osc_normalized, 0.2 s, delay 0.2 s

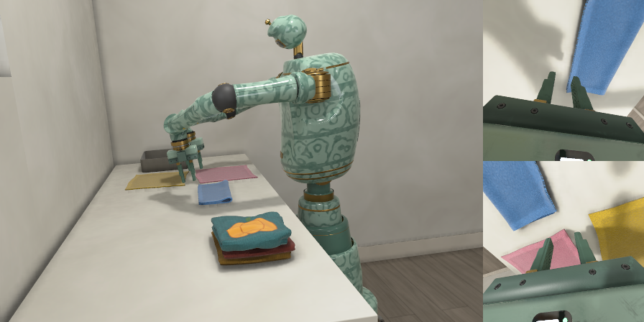R 514 -114 882, -15 -1 -99, 97 -17 -15, 40. L 533 102 887, -14 2 -99, -99 4 14, 30. Base. Camera 423 1652 1282, -6 -97 -22, -100 8 -6

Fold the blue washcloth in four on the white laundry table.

[0.001, -0.002, -0.001, 0.000, 0.000, 0.000, 0.28, 0.000, 0.000, 0.000, 0.000, 0.000, 0.000, 0.46, 0.078, -0.191, -0.099]
